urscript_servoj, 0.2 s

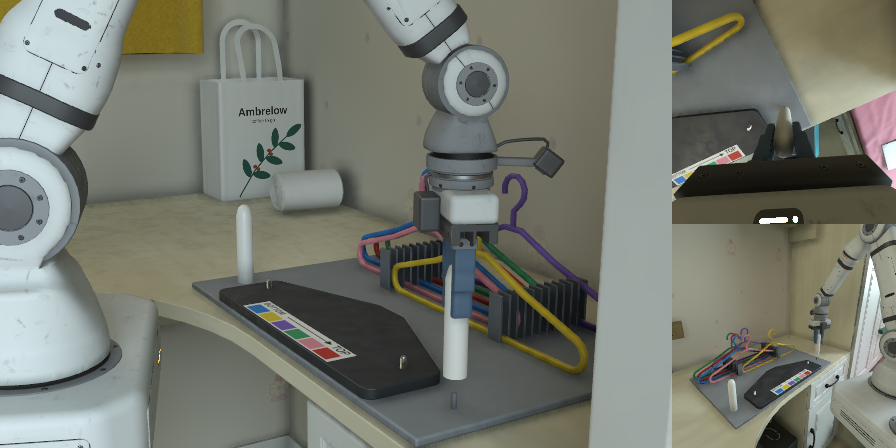R joints -2 19 124 0 38 3, 479 18 129, 0 0 -100, -2 -100 0, 24. Torso joints 446. Base. Camera 225 -839 413, 14 96 -22, 99 -15 0
servoj([-0.0420, 0.3289, 2.1578, 0.0050, 0.6589, 0.0601])
rq_move(200)
set_torso([0.446])
set_base([0.000, 0.000, 0.0000])

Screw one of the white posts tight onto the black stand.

servoj([-0.0611, 0.3240, 2.1668, 0.0049, 0.6550, 0.0792])
rq_move(254)
